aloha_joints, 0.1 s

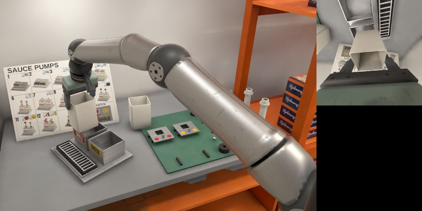R joints -25 58 2 45 -5 57 10, 749 322 988, 33 10 -94, -29 96 0, 82. Torso joints 519. Camera -176 382 1458, 81 -32 -48, -37 -93 -1
[-0.431, 1.011, 0.027, 0.780, -0.088, 1.000, 0.177, 0.74, 0.519]

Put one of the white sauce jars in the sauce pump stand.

[-0.419, 1.000, 0.039, 0.797, -0.086, 0.991, 0.144, 0.65, 0.519]
